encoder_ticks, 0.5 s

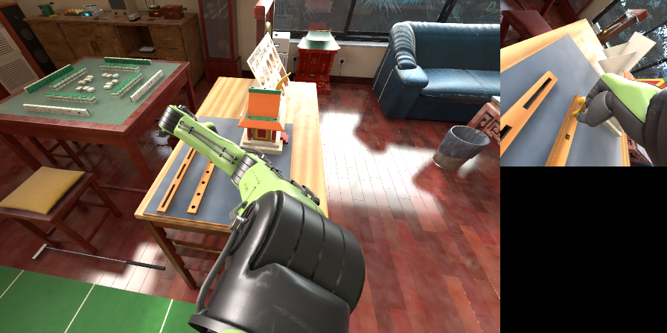R joints 25 48 74 -103 53, 419 -613 57, -33 -6 -94, 14 -99 2, 0, tips 15 36 124, 16 54 126, 6 43 72, -10 40 64. Torso joints 681. Base. Head -70 46. Camera 64 -76 600, 24 -65 -72, -94 -34 -1
2335,2590,2892,875,2649,0,15,36,124,16,54,126,6,43,72,-10,40,64,681,0,0,2048,1252,2572

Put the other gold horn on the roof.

2354,2604,2914,838,2634,0,16,42,122,17,48,123,6,43,68,-10,40,61,681,0,0,2048,1253,2572
